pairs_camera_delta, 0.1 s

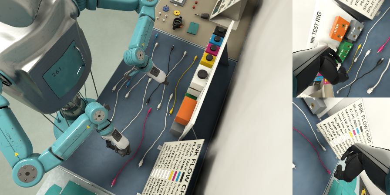R -121 226 916, -22 69 69, 89 42 -14, 10, tips 17 29 106, 18 65 107, 6 43 74. L 60 -85 1075, 12 11 99, -89 -44 15, 10, tips 17 -29 106, 18 -65 108, 6 -43 75. Base. Camera 1088, 6 -43 -90

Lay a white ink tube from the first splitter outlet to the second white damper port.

R: position x=-1 y=-1 z=+0 rotation rx=+0.1 ry=+0.2 rz=-0.1 grip=+1 thumb thumb_x=+0 thumb_y=+0 thumb_z=+0 index index_x=+0 index_y=+0 index_z=+0 middle middle_x=+0 middle_y=+0 middle_z=+0 | L: position x=-1 y=+0 z=-1 rotation rx=+0.0 ry=+0.1 rz=+0.0 grip=-1 thumb thumb_x=+0 thumb_y=-1 thumb_z=+0 index index_x=+0 index_y=+0 index_z=+0 middle middle_x=+0 middle_y=+0 middle_z=+0 | base forward=+29 left=+5 turn_left=+1.7
